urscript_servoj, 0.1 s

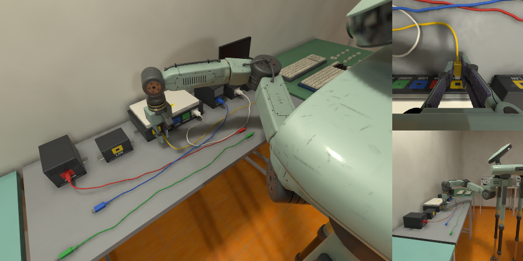R joints 42 104 -82 109 102 -91 68, 692 117 54, 8 0 -100, 0 100 0, 15. Torso joints 562. Base. Camera 136 326 591, 62 -41 -67, -60 -80 -6
servoj([0.7284, 1.8211, -1.4375, 1.8982, 1.7791, -1.5803, 1.1890])
rq_move(223)
set_torso([0.562])
set_base([0.000, 0.000, 0.0000])

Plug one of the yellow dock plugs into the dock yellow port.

servoj([0.7189, 1.8314, -1.4476, 1.8708, 1.7854, -1.5740, 1.1692])
rq_move(255)
set_base([0.000, 0.000, -0.0003])
